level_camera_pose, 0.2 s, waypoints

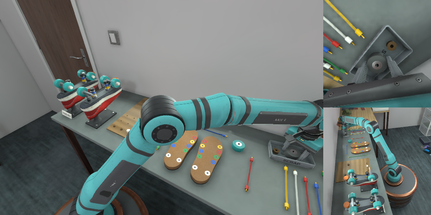R 536 585 437, 4 100 8, -50 -5 87, 53. Camera 1413, -3 59 81, 100 5 0
R634646359504600508450495587053

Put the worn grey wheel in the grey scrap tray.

R634647359504600508450495586068
